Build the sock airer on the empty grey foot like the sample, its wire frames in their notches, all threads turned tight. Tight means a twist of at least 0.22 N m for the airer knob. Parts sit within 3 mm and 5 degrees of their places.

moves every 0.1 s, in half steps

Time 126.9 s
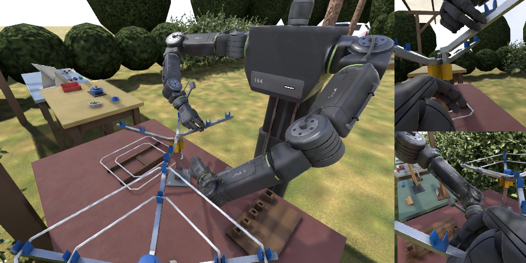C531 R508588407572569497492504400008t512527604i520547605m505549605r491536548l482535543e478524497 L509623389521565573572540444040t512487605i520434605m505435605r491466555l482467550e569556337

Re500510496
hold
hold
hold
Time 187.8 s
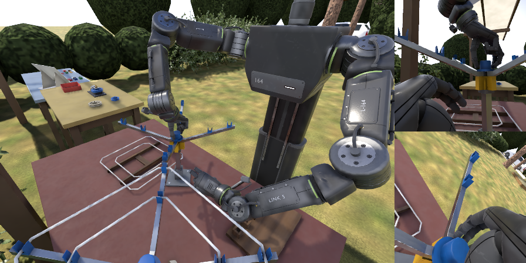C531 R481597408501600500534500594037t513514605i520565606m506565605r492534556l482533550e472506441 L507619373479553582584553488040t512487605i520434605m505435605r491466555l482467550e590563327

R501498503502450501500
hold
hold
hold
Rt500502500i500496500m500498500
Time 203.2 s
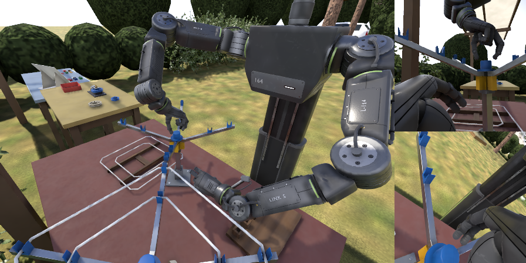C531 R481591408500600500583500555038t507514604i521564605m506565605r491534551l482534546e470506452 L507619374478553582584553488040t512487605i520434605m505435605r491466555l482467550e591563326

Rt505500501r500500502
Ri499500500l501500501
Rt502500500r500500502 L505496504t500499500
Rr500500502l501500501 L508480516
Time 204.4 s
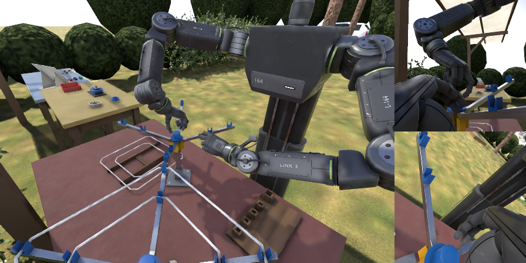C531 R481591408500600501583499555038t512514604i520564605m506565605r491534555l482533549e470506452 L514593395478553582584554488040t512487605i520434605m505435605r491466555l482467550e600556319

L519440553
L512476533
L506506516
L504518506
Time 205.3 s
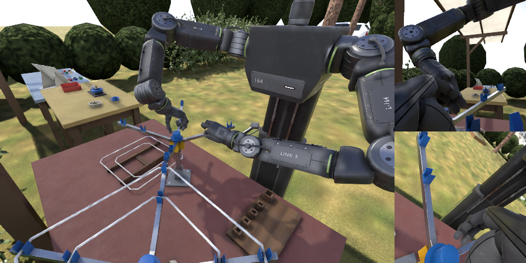C531 R481591408500600501583500555038t512514604i520564605m506564605r491534555l482533550e470506452 L517588402479553582584553488040t512487605i520434605m505435605r491466555l482467550e601558319

L504498506499500502500
L506498511
L506498511
L505498509
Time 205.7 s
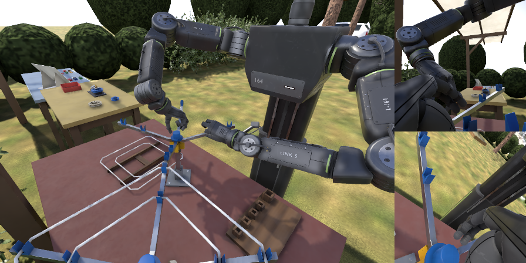C531 R481591408500600501583500555038t512514604i520564605m506564605r491534555l482533550e470506452 L517588404478553582584553488040t512487605i520434605m505435605r491466555l482467550e601559320

hold
hold
hold
R502488501498502499500t500499500i500501500m500501500 L502482496
R503476499494506498500e501488513 L502462490
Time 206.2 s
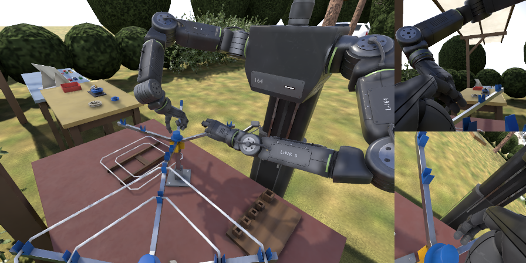C531 R481591408500600500584500555038t512513604i520565605m506565605r491534555l482533550e470506453 L517586404478553582584553488040t512487605i520434605m505435605r491466555l482467550e601559320

R504466495489516495500e501482529 L502436486
R506464490483526493500 L502416486
R505466483479532493500 L501396487
R506466476475536492500e496516561 L499380491
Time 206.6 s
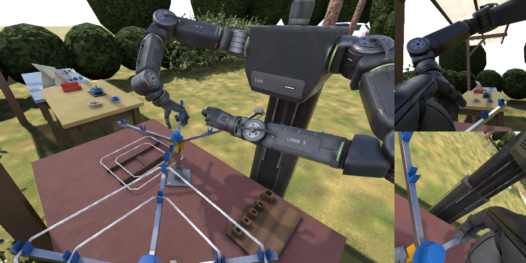C531 R482585406503599490591501542039t512513604i520565605m506565605r491534555l482533550e471503459 L517572401478553582584553488040t512487605i520434605m505435605r491466555l482467550e601550315

R505470472474538494500e496526561 L498372495
R506470470472540495500e497536564 L499368497500502500500
R505472467471540497500e501532561 L500368500
R505472467470538499500e503532560 L503368503
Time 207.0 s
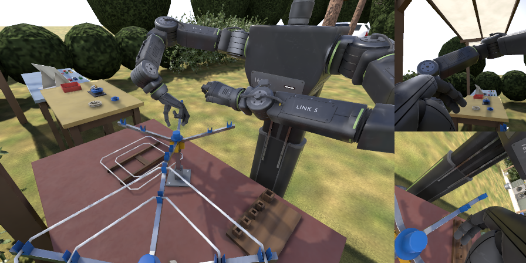C531 R482580400502596474598504519039t512513604i520565605m506565605r491534555l482533550e470508470 L516549400479554582584553487040t512487605i520434605m505435605r491466555l482467550e599534311

R503472467471538501500 L503370508
R501472466471538501500 L504368512499500502500
R501472466471538503500 L505368515
R499472467469536502500 L505370515501500503500
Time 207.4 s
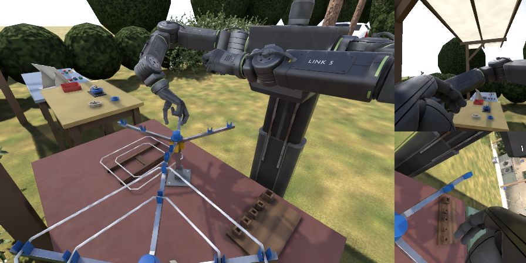C531 R482575393493591459600506496039t512513604i520565605m506565605r491534555l482533550e471511478 L516527402479554581584553487040t512487605i520434605m505435605r491466555l482467550e597516310

R498472469468536504500 L506376511
R495470470468536504500 L507388505
R494470472469536507500 L507414499502500501500
R494470474469536507500 L507440494
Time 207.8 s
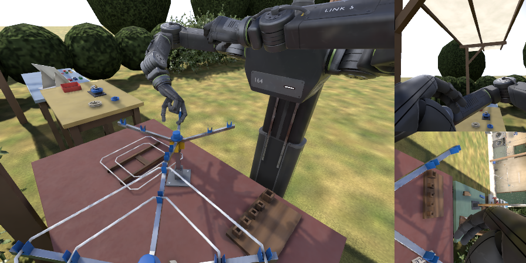C531 R480570388480582446596507474039t512513604i520565605m506565605r491534555l482533550e473512485 L517509403479553582583553487040t512487605i520434605m505435605r491466555l482467550e599497313

R490470476469534507500 L504468495
R489470480466534508500e513498531 L503486497
R485470483468534509500e512500529
R482472486468534510500e512506529
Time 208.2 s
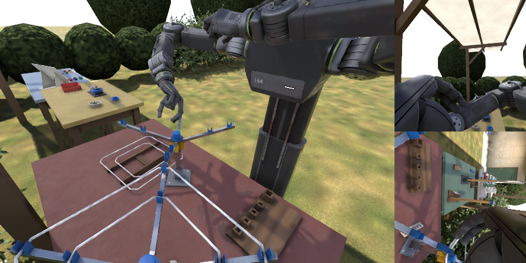C531 R477565384464569438588504453039t512513604i520565605m506565605r491534555l482533550e476512491 L517507402479553582584554487040t512487605i520434605m505435605r491466555l482467550e601493314

R477472493470534509500e512512529
R474474496472532510500e511512526
R477478499479526509500e508510518
R481484499484518508500
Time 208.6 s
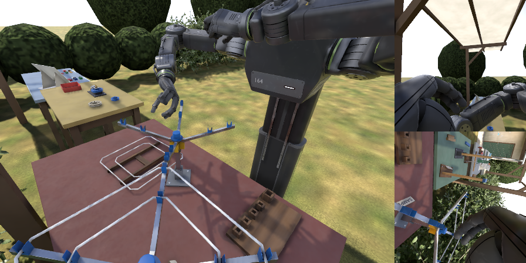C531 R472561383449557436578500438039t512513604i520565605m506565605r491534555l482533550e478514496 L517507402479553582583554487040t512487605i520434605m505435605r491466555l482467550e601493314

R489492500491510505500
hold
hold
hold
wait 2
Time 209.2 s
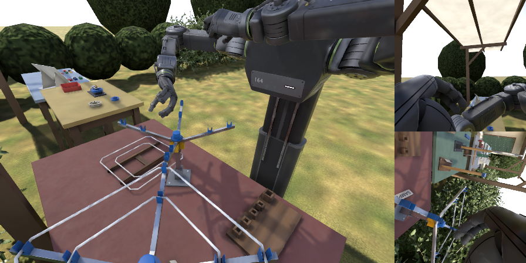C531 R470560383446555436577500436039t512513604i520565605m506565605r491534555l482533550e478515497 L517507402479553582583554487040t512487605i520434605m505435605r491466555l482467550e601493314

hold
L504500500
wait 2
B500498500
B498493500
L504500502 B496486500
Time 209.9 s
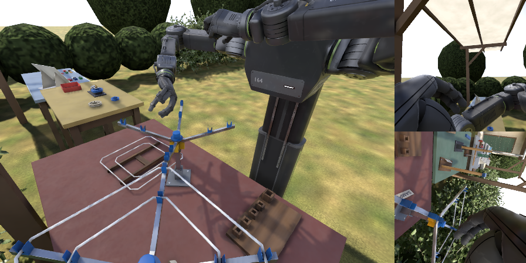C531 R470560384446555436577500436039t512513604i520565605m506565605r491534555l482533550e477515497 L517507403478553582583554487040t512487605i520434605m505435605r491466555l482467550e600493314

B493478500
B491470500
B489462500
B487456501
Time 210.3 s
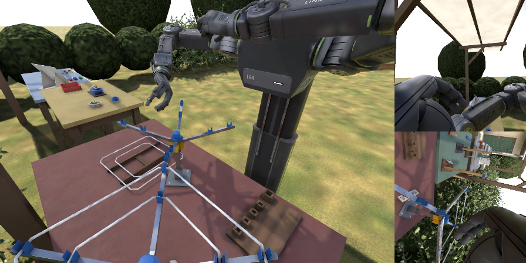C531 R464560396446555436577500436039t512513604i520565605m506565605r491534555l482533550e472515508 L511507415478553582583554487040t512487605i520434605m505435605r491466555l482467550e595493325

B485450501
B484446500
B483441500
B482438500
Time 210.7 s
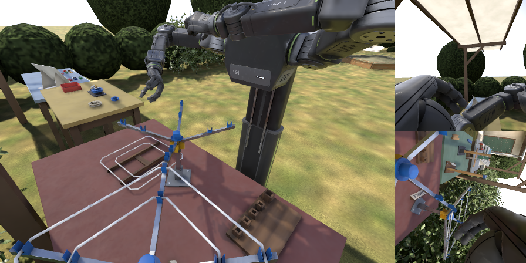C531 R454560414446555436577500436039t512513604i520565605m506565605r491534555l482533550e462515528 L501507433478553582583554487040t512487605i520434605m505435605r491466555l482467550e585493345

B481434501
B480433500
B480432501
B480432500
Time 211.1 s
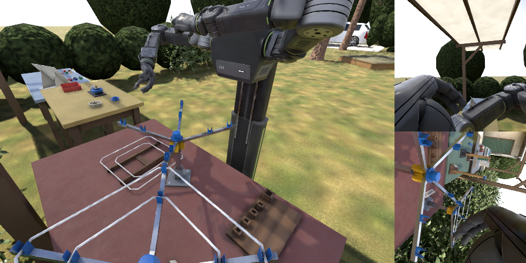C531 R439560443447555436577500436039t512513604i520565605m506565605r491534555l482533550e449515553 L486507462478553582584554487040t512487605i520434605m505435605r491466555l482467550e572493370

B480433501
B481435500
B482438501
B483442500
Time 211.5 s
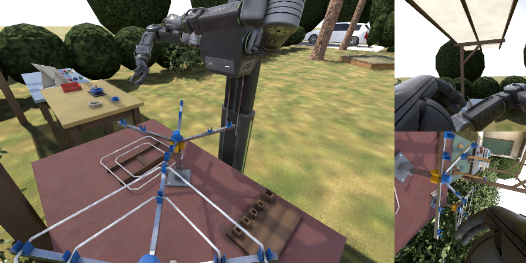C531 R427560467447555436577500436039t512513604i520565605m506565605r491534555l482533550e436515577 L474507486478553582584554488040t512487605i520434605m505435605r491466555l482467550e559493395

B484447500
B486452500
B488458501
B490464501
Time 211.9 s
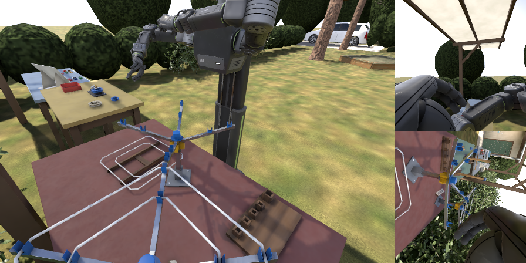C531 R418560484447555435577500436039t512513604i520565605m506565605r491534555l482533550e426515596 L465507504478553582584554488040t512487605i520434605m505435605r491466555l482467550e550493414

B492472500
R506498496 B494479500
B496488500
hold
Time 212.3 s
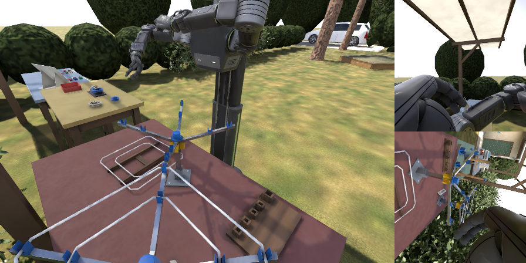C531 R414560491447555435577500436039t512513604i520565605m506565605r491534555l482533550e421515604 L461507511478553582584553488040t512487605i520434605m505435605r491466555l482467550e546493422

hold
hold
hold
hold
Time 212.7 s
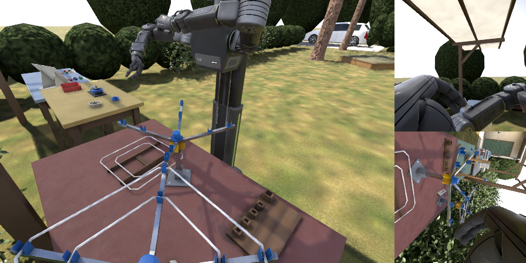C531 R415560490447555436577500436039t512513604i520565605m506565605r491534555l482533550e421515604 L462507510478553582583554488040t512487605i520434605m505435605r491466555l482467550e546493422

hold
hold
hold
hold
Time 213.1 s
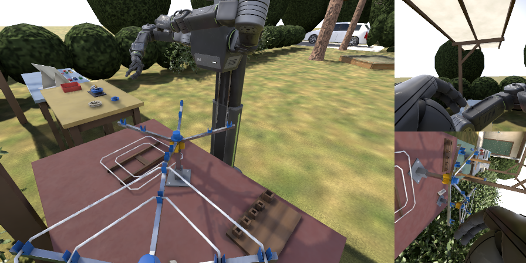C531 R414560491447555436577500436039t512513604i520565605m506565605r491534555l482533550e422515604 L461507511478553582584554488040t512487605i520434605m505435605r491466555l482467550e546493422

R499520491t500503500i500496500m500497500 L505498493492500503500t500496500i500503500m500504500
R494544484t500505500i500495500m500495500 L505496487482498506500t500494500i500505500m500505500
R487580473501500498500i500495500 L505494467472496510500m500505500
R487604464502500496500t500504500i500495500m500495500 L501494446464494513500t500495500i500505500m500505500
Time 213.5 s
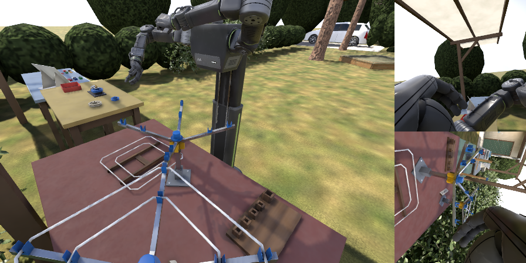C531 R412569488447555436577500436031t512517604i520560605m506561605r491534555l482533550e420517601 L461507507475560576582555483030t512482605i520439605m505439605r491466555l482467550e548487424

R488622460502500494500t500504500i500496500m500495500 L497504423460494514500t500496500i500505500m500504500
R493628460502500494500t500504500 L494520409456494512500t500497499i500501500m500502499
R496632462502500494500t500501500m499500500 L497548419456494512500t501492498i499503499m500504499r500500498l501500499
R500634463502500494500t501505499i500496499m500498499r500500499l500500499 L498572436457494510500t500498500i500501500m500501500r500501500l501500500
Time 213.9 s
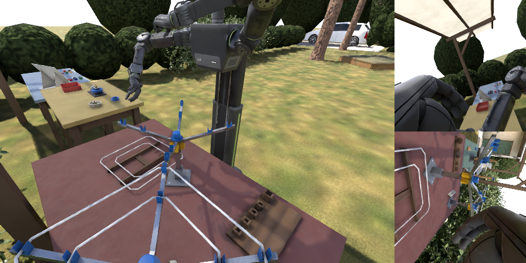C531 R411591481449558436577498436024t512520604i520557605m505557605r491534555l482533550e416528590 L460512492467575558578556472020t513476604i520442605m505444605r491466555l482467549e557475430

R504636465t500501500i501500500m500499500r500499500l500500499 L504600465457494510500t500495499i500503500m500503500r500500499l501500499
R507634466t500504500i500498500m500498500r501500500 L506620485455494509500t500495499i500503500m500503499r500500498l500500498
R512634466499502502500t501509498i499496499m500496499r500500498l500500498 L511630505453494509500t500503500i500500501m500499500r500500501l500500501
R516634466498502506500t500499500i500501500m500501500r500500501l500500501 L514636514453494509500
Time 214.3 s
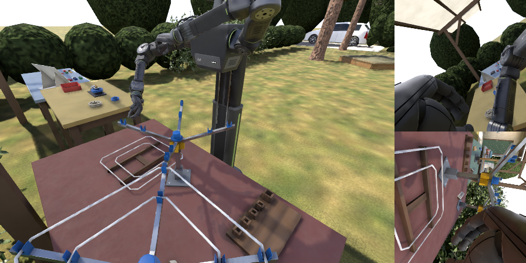C531 R412614474450559437577497436014t513527603i519553605m505554604r492534554l482533549e417544579 L460533489461585536576552460017t513474604i520444605m505445604r492466554l482467549e554483425

R522632464497502507500r500500501l500500501 L516636520453494509500i500499500r500500502
R526632463497500507500t499495501e545592428 L516638520453494509500e440586477
R531628463499500508500e548584420 L515638517454496507500
R532620465499500508500e553574420 L514638514454496507500
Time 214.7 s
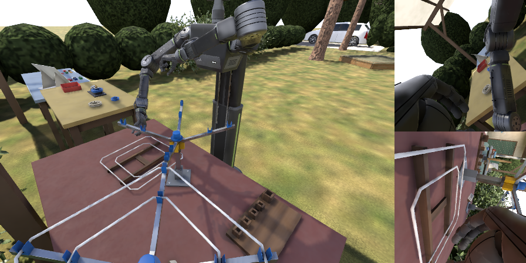C531 R416636468448556436577499436022t512522604i520556605m505557605r492534556l482533550e424560568 L462557491455589510575543450022t513478604i520444605m505443605r492466556l482467550e545498421

R528598475e549560434 L513638510454496507500
R521568485e539542449 L513638505453496509500
R514538493e523522471 L510638496453496509500
Re511508485 L507638488454494507500
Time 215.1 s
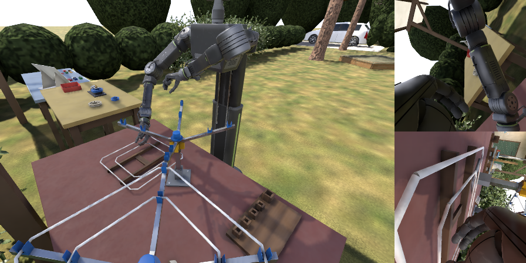C531 R419648465446555436577500436022t512522604i520556605m505557605r492534556l482533550e431569559 L463581490451586485574532441022t513478604i520444605m505443605r492466556l482467550e533514422

L506636476456494508500
L503634467456496508500e490614513
L501630455458496507500e523630512
L501626444461496505500e546628510
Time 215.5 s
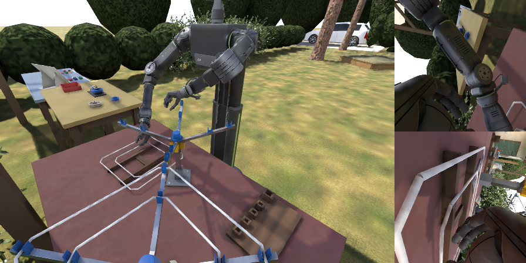C531 R419648465446555436577500436022t512522604i520556605m505557605r492534556l482533550e432569558 L463603483448577463574520436022t513478604i520444605m505443605r492466556l482467550e530533424

L498620432464496504500e555616514
L495616422465496505500e552594515
L491608412468496504500e539570516
L490602405472496504500e524548514
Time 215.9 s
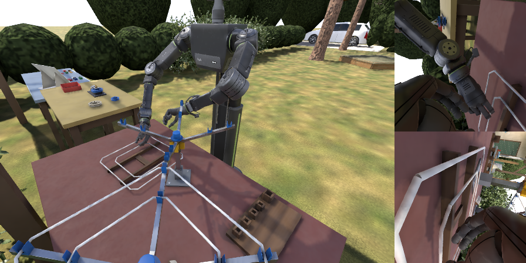C531 R419648465446555436577501436022t512522604i520556605m505557605r492534556l482533550e432569558 L461623469447566447576510435022t513478604i520444605m505443605r492466556l482467550e538551427

L487592395475496503500e518538514
L485584390480498502500e527540513
L485574385481498503500
L484568381486498503500
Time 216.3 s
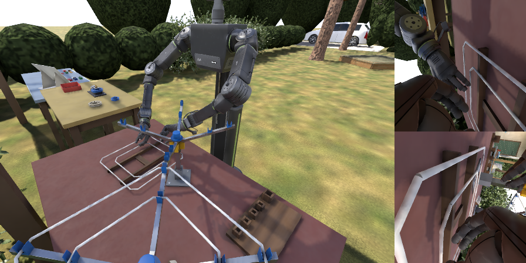C531 R419648465446555436577501436022t512522604i520556605m505557605r492534556l482533550e432569558 L458637450446558439576503435022t513478604i520444605m505443605r492466556l482467550e542558429

L482560376490498502500
L480552377493498501500e492522518
L483540389e484516517
L486530410
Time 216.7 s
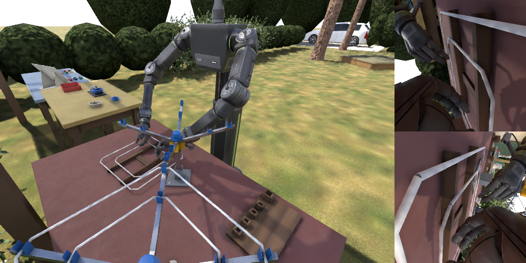C531 R419648465446555436577501436022t512522604i520556605m505557605r492534556l482533550e432569558 L455646430446555436577501436022t513478604i520444605m505443605r492466556l482467550e542563432

L489518437
L495510459
L498502480
L500500494498500499500
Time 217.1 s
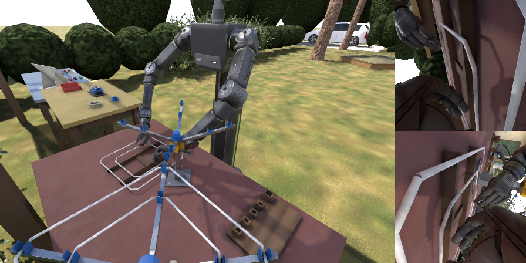C531 R419648465446555436577501436022t512522604i520556605m505557605r492534556l482533550e432569558 L454649423446555436577501436022t513478604i520444605m505443605r492466556l482467550e540564434

L500498500
hold
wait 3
L499496502
hold
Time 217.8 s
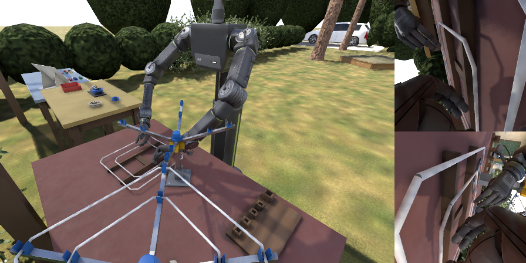C531 R419648465446555436577501436022t512522604i520556605m505557605r492534556l482533550e432569558 L453648423446555436577500436022t513478604i520444605m505443605r492466556l482467550e540564434

hold
hold
R493508495 L493504495
R486516488498500499500 L486510488499500502500
R479520483 L481516483
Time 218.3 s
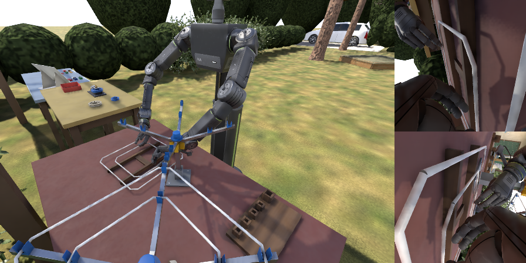C531 R418650464446555436577500436022t512522604i520556605m505557605r492534556l482533550e432569555 L452649422446555436577500436022t513478604i520444605m505443605r492466556l482467550e539565435

R480518481 L482516482
R485514483 L485514483
R489510485 L489510485
R493506491 L492506492
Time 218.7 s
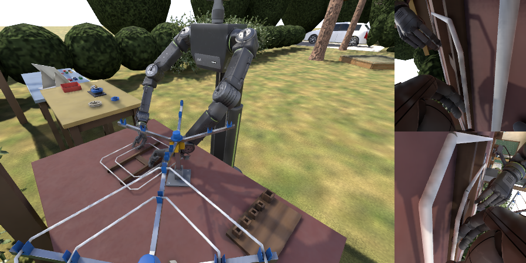C531 R415653461447554435577499436022t512522604i520556605m505557605r492534556l482533550e436570548 L449652419446554436577501436022t513478604i520444605m505443605r492466556l482467550e534567440

hold
hold
L504498502
hold
Rt500503500i500498500m500498500 Lt500498500i500502500m500502500
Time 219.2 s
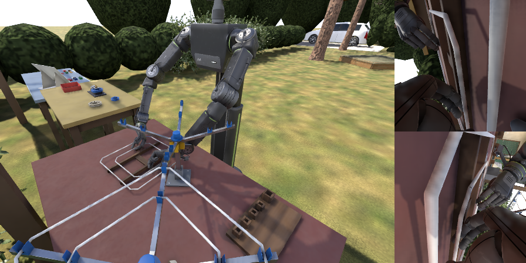C531 R414653460447554435577500436022t512522604i520556605m505557605r492534556l482533550e437570546 L448653418446554436577500436022t513478604i520444605m505443605r492466556l482467550e533567441

Rt500505500i500495500m500496500 Lt500496500i500504500m500504500
Li500504500m500504500
Rt500504500i500495500m500496500 Lt500496500i500504500m500504500
Rt500504500i500495500m500496500 Lt500497500i500504500m500504500
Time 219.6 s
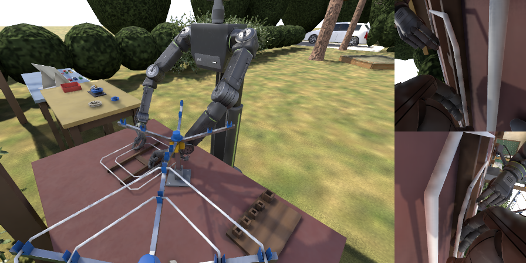C531 R414653460447554435577500436012t513527604i520551605m505552605r492534556l482533550e437570546 L448653418446554436577500436013t513474604i520448605m505448605r492466556l482467550e533567441

Ri500495500m500496500 Lt500497500i500504500m500504500
Rt500504500i500495500m500496500 Lt500497500i500505500m500505500
Rt500504500i500495500m500496500 Lt500497500i500505500m500505500
Rt500504500i500495500m500496500 Lt500497500i500505500m500505500
